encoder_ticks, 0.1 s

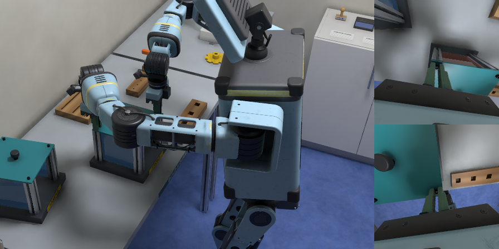R joints 117 28 -113 120 98 -71 95, 342 -97 187, 0 -1 -100, -13 -99 1, 8. L joints 97 8 -90 65 89 -89 -138, 532 27 186, 0 0 -100, -26 -96 0, 9. Torso joints 515. Base. Camera -10 1374 1325, 13 -77 -62, -98 -19 3
3376,2368,767,3417,3162,1242,3129,8,3149,2138,1021,2789,3059,1034,478,9,515,0,0,2048

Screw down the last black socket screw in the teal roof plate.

3397,2367,751,3420,3171,1261,3420,0,3151,2139,1025,2794,3055,1033,226,0,514,0,0,2048
